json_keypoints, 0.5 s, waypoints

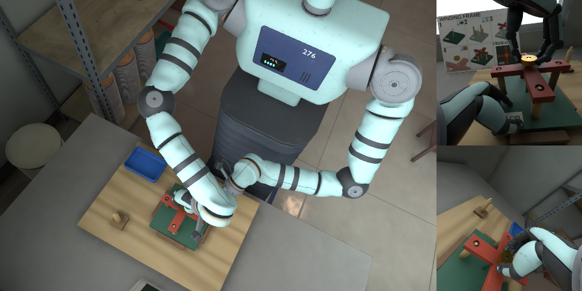R 450 -89 141, 1 0 -100, -19 -98 0, 21, tips 12 22 104, 18 55 105, 3 56 105. L 391 -48 63, 11 -58 -81, -93 -34 12, 18, tips 13 -18 104, 13 -60 105, 5 -37 62. Base. Camera 677 43 1041, -45 -14 -88, -46 88 10
{"right": {"points": [449.1, -89.0, 261.2, 453.8, -68.7, 141.3, 446.0, -108.8, 141.1], "thumb": [12.4, 21.7, 104.1], "index": [17.8, 54.5, 104.8], "middle": [3.3, 55.9, 104.6]}, "left": {"points": [377.5, 22.2, 160.0, 372.9, -54.2, 65.6, 408.1, -41.3, 61.0], "thumb": [12.6, -18.1, 104.4], "index": [12.7, -60.2, 105.4], "middle": [5.3, -36.5, 62.3]}, "base": [0.0, 0.0, 0.000]}

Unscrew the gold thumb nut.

{"right": {"points": [448.8, -89.0, 261.2, 439.7, -67.4, 141.2, 458.7, -110.2, 141.2], "thumb": [11.1, 19.3, 104.4], "index": [17.9, 57.7, 104.8], "middle": [3.2, 59.7, 104.9]}, "left": {"points": [377.5, 21.8, 156.7, 371.3, -54.5, 62.2, 408.2, -40.9, 57.1], "thumb": [12.7, -18.1, 104.5], "index": [11.2, -63.8, 105.8], "middle": [4.4, -36.6, 62.5]}}
